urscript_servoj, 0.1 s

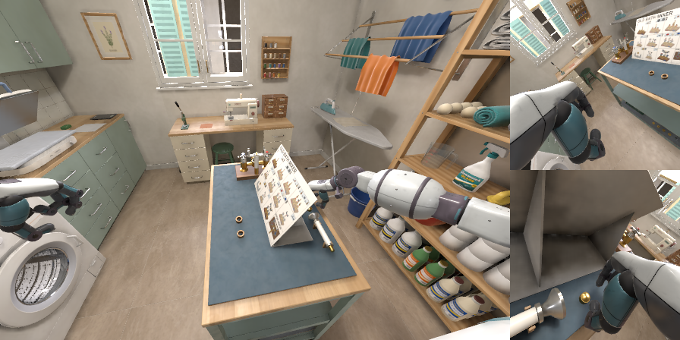R joints 57 68 -66 93 85 -40 -18, 666 -417 55, 0 0 -100, 82 58 0, 19, tips 24 30 133, 25 86 135, 9 54 93. L joints 100 96 -85 130 83 -60 19, 483 421 343, -1 0 -100, -95 30 1, 17, tips 24 -32 133, 25 -85 135, 8 -54 93. Torso joints 561. Base. Camera 124 -16 707, 79 -15 -59, -18 -98 0
servoj([0.9939, 1.1794, -1.1476, 1.6170, 1.4877, -0.6978, -0.3102]) # right
rq_move(214) # right
set_thumb([0.024, 0.030, 0.133]) # right
set_index([0.025, 0.086, 0.135]) # right
set_middle([0.009, 0.054, 0.093]) # right
servoj([1.7439, 1.6767, -1.4873, 2.2624, 1.4484, -1.0412, 0.3236]) # left
rq_move(219) # left
set_thumb([0.024, -0.032, 0.133]) # left
set_index([0.025, -0.085, 0.135]) # left
set_middle([0.008, -0.054, 0.093]) # left
set_torso([0.561])
set_base([0.000, 0.000, 0.0000])

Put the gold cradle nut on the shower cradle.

servoj([0.9752, 1.1691, -1.1491, 1.5994, 1.4916, -0.6748, -0.3381]) # right
rq_move(213) # right
set_thumb([0.024, 0.030, 0.134]) # right
set_index([0.025, 0.085, 0.135]) # right
set_middle([0.009, 0.054, 0.092]) # right
rq_move(218) # left
set_thumb([0.024, -0.033, 0.133]) # left
set_middle([0.009, -0.054, 0.092]) # left
set_base([0.000, 0.000, -0.0001])
